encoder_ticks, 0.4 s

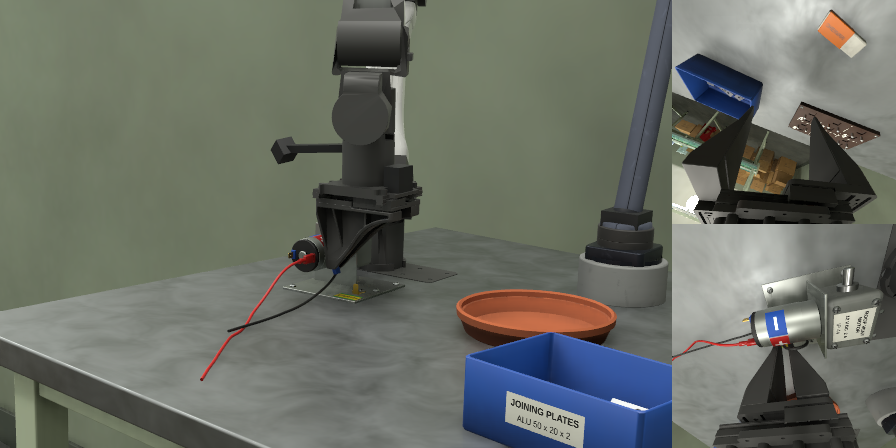R joints 30 -17 137 61 89 -62, 219 -251 844, -1 1 -100, -100 -3 1, 9. L joints -15 -4 110 56 71 -14, 349 329 918, 36 -24 -90, 9 97 -23, 75. Camera 1210 485 1118, -79 -59 -19, -60 80 2
2384,1851,3605,2740,3062,1343,9,1880,2005,3298,2687,2854,1883,75

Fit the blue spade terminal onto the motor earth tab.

2387,1869,3603,2741,3062,1382,4,1880,2005,3298,2687,2854,1883,75
